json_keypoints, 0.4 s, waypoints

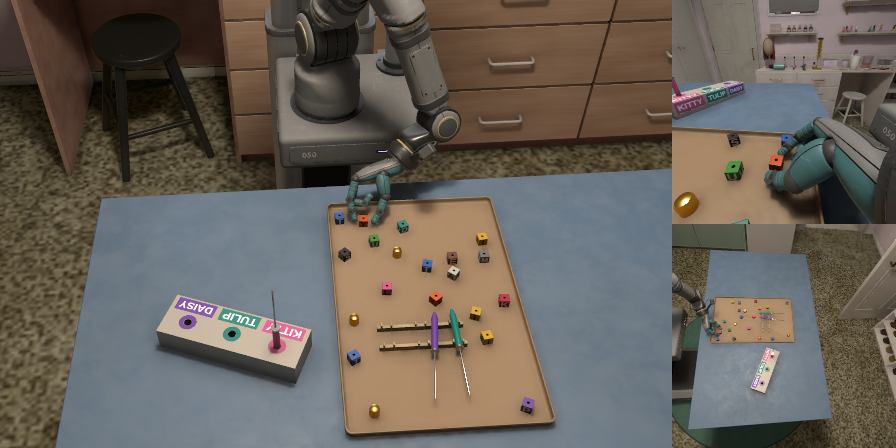R 370 45 858, 68 -19 -71, -27 -96 0, 13, tips 13 21 104, 13 57 105, 5 37 63. Base. Camera 1356 -87 1852, -70 6 -71, 8 100 0
{"arm": {"points": [287.8, 67.8, 942.8, 374.2, 60.9, 858.0, 365.3, 28.9, 858.2], "thumb": [12.8, 21.1, 104.5], "index": [13.0, 57.1, 105.2], "middle": [5.0, 36.8, 62.8]}, "base": [0.0, 0.0, 0.000]}

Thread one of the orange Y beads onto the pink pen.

{"arm": {"points": [288.3, 67.5, 940.6, 373.9, 58.0, 856.0, 366.7, 31.8, 856.0], "thumb": [12.8, 26.1, 104.5], "index": [13.1, 53.1, 105.2], "middle": [5.0, 36.7, 63.1]}}
